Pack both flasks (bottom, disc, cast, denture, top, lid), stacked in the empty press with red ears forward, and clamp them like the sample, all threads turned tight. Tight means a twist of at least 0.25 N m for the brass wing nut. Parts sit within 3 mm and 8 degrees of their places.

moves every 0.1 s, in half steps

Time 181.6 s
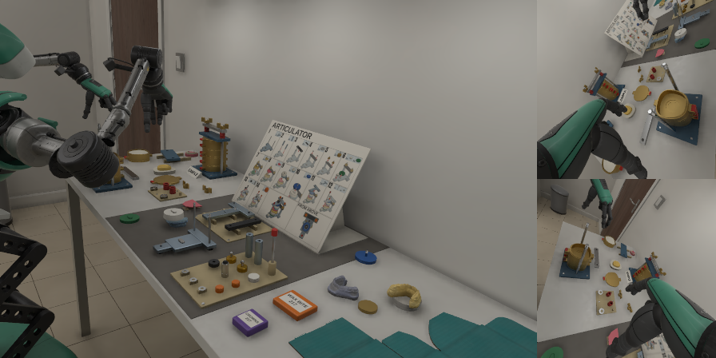C518 R420566553499600500498500600096t515488623i524604625m506606625r490540566l479539559e410567464 L351575632500600506400500509096t516512623i524395625m506395626r490460566l479461559e245540634

L457474590496516502500
L457474590496516502500e485512501
L457474590496516500500
L457474590496516500500
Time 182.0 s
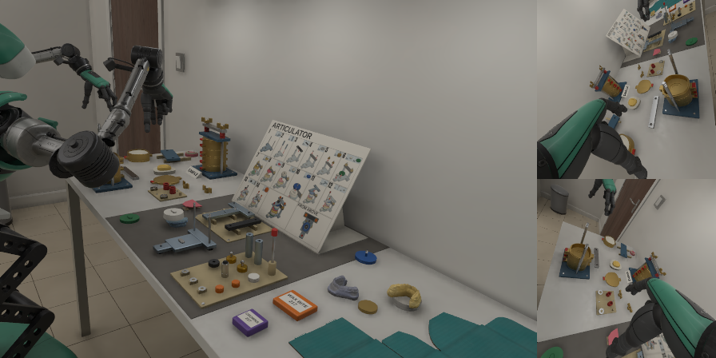C518 R420566553499600500498500600096t515488623i524604625m506606625r490540566l479539559e410567464 L344570648501600503402500519096t516512623i524395625m506395626r490460566l479461559e242544634

L458476587496516502500
L462478581498516501500
L471482563498512501500
L480488541498508501500
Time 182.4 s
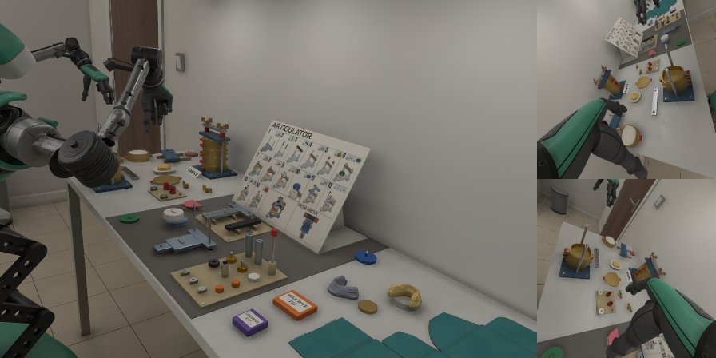C518 R420566554499600499498500600096t515488623i524604625m506606625r490540566l479539559e410567464 L335565666501600500405501530096t515512623i524395625m506395626r490460566l479461559e246546635

L487490524
L492494515501502502500
L495496509
L498498505
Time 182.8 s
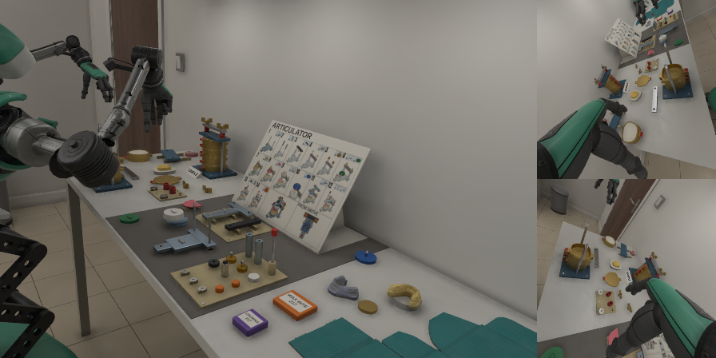C518 R420566553499600500498500600096t515488623i524604625m506606625r490540566l479539559e410567464 L333564669500600500405500531096t515512623i524395625m506395626r490460566l479461559e248546636

L499500503
L499500503
Le500496500
hold
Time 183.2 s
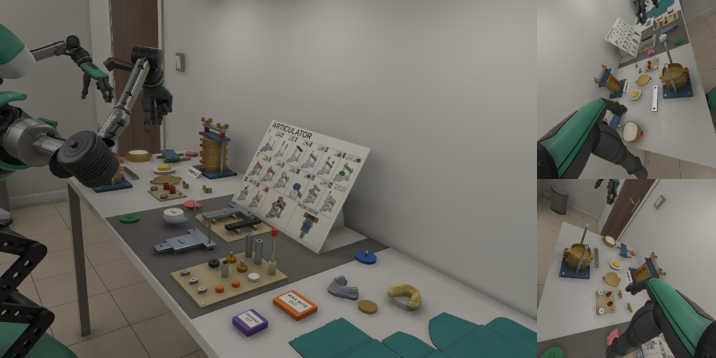C518 R420566553499600500498500600096t515488623i524604625m506606625r490540566l479539559e410567464 L333564670500600500405500531096t515512623i524395625m506395626r490460566l479461559e248545636

L499498498
hold
hold
B500497498
B499490495
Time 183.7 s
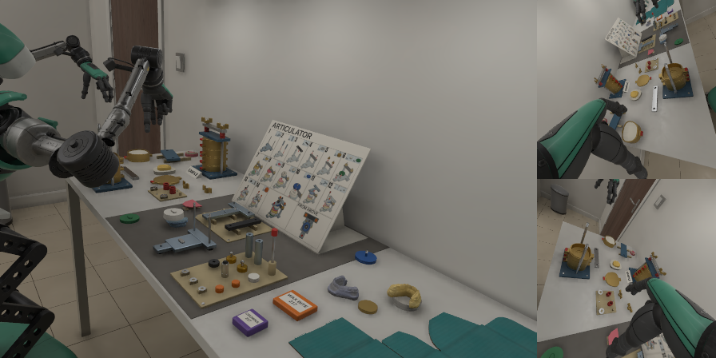C518 R420566553499600499498501600096t515488623i524604625m506606625r490540566l479539559e410567464 L333564669500600500405500531096t515512623i524395625m506395626r490460566l479461559e248545635

B497483492
R506502495500500500500 L506496495500502500500 B496476489
B495470486
B495464483
